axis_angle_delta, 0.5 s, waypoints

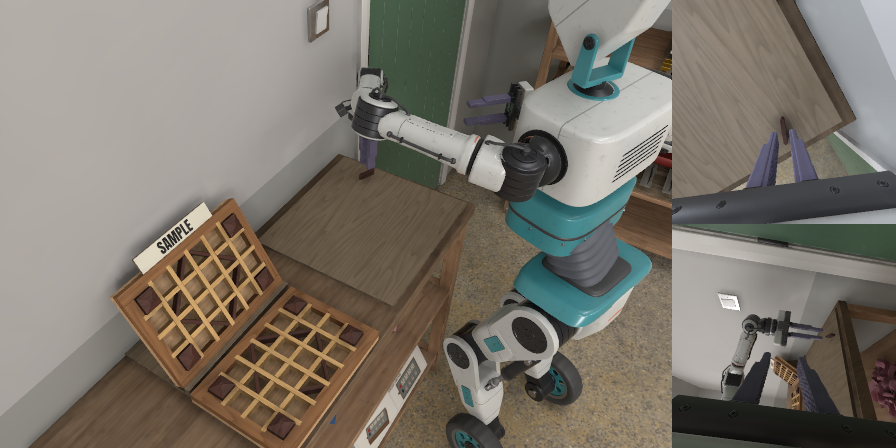R 420 -86 195, 42 91 0, 0 0 -100, 45. L 560 161 64, 0 -1 -100, 100 -8 0, 19. Base. Camera -425 1073 1070, 57 -46 -68, -63 -78 0

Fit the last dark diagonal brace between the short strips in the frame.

right position: 0.0 0.0 0.0
left position: 0.0 0.1 -3.0; rotation: 0.17 -0.98 -0.12 0.1
base: 0.0 0.0 0.0
